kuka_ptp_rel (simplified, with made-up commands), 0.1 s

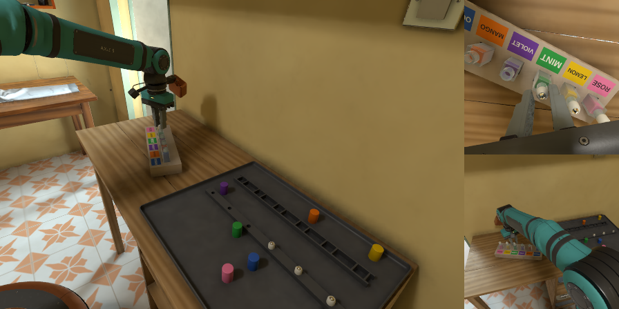R joints -17 9 98 0 72 2, 707 201 873, 0 0 -100, -27 96 0, 21. Camera 289 -605 1278, 60 61 -51, 73 -68 5

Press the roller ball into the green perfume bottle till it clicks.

PTP_REL {A1 0.02, A2 0.00, A3 -0.25, A4 0.00, A5 0.25, A6 -0.02}
